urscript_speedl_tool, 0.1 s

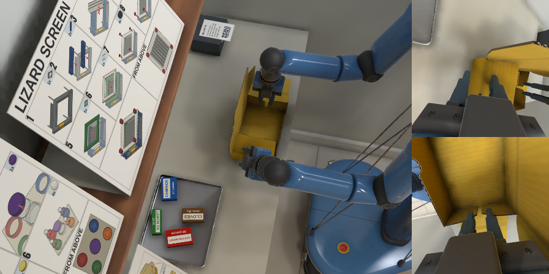R 154 1559 956, -1 100 0, -97 -1 26, 24. L 77 1540 730, -33 76 56, 23 -51 83, 40. Base. Camera 2506, -3 89 46, 100 3 0

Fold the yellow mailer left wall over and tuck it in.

speedl(in_tool([0.000, 0.000, 0.000, 0.00, 0.00, 0.00]), a=5) # right
rq_move(185) # right
speedl(in_tool([-0.049, 0.045, 0.087, 0.50, 0.42, 0.26]), a=5) # left
rq_move(146) # left
set_base([-0.001, 0.002, 0.01])
